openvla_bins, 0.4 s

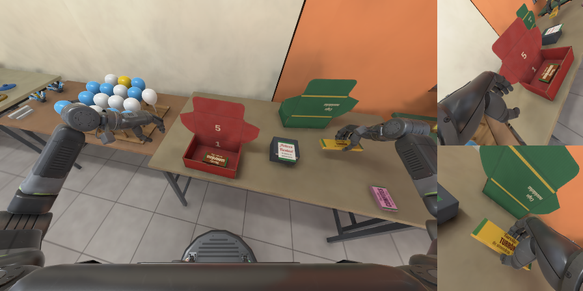R 564 -8 666, 1 63 78, 6 -78 62, 46, tips 15 16 124, 21 77 125, 4 78 125, -12 76 121, -27 75 109. L -248 -43 573, 18 48 86, -72 66 -22, 42, tips 15 -18 125, 21 -75 125, 4 -75 125, -12 -76 122, -28 -78 109. Base. Head 0 50. Camera 632, 0 -63 -78

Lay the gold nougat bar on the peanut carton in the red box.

55 134 114 129 133 134 82 128 128 128 128 128 128 128 128 128 128 128 128 128 128 128 128 128 128 128 128 128 112 128 128 128 128 128 128 128 128 128 128 128 128 128 128 128 128 128 128 128 128
